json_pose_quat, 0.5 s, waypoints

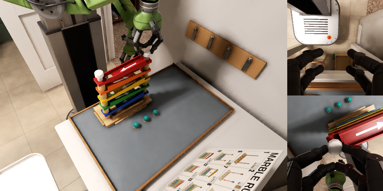R 323 115 1048, 0 0 -100, -36 -93 0, 21, tips 18 -18 146, 18 18 145, -18 5 141, -18 -5 141. L 136 186 811, -9 0 -100, 1 100 0, 44, tips 19 30 146, 18 -30 147, -18 -30 146, -18 30 147. Base. Camera 752 -263 1446, -48 44 -76, 62 78 6
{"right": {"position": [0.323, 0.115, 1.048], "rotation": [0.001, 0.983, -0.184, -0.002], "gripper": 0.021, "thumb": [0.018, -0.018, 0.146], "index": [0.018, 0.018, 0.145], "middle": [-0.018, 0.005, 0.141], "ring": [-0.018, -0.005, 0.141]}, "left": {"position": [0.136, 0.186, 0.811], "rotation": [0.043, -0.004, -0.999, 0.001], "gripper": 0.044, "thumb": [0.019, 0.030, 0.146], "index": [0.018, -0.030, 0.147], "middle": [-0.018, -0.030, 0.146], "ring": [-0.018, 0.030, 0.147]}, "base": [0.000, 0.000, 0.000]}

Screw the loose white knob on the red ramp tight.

{"right": {"position": [0.325, 0.118, 1.048], "rotation": [0.000, 0.952, -0.305, -0.002], "gripper": 0.006, "thumb": [0.018, 0.015, 0.128], "index": [0.018, -0.026, 0.118], "middle": [-0.018, -0.023, 0.121], "ring": [-0.018, 0.023, 0.122]}, "left": {"position": [0.137, 0.185, 0.812], "rotation": [0.043, -0.004, -0.999, 0.000], "gripper": 0.043}}
